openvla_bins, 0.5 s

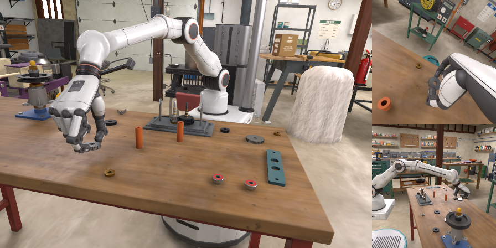R -252 64 651, 8 94 32, -21 33 -92, 21, tips 24 37 155, 24 96 156, 9 64 89, -15 61 80, -31 60 72. Base. Camera 334, 5 -94 -35

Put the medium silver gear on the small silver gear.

184 77 184 129 97 116 11 128 128 128 128 128 128 128 128 128 128 128 128 128 128 128 128 128 128
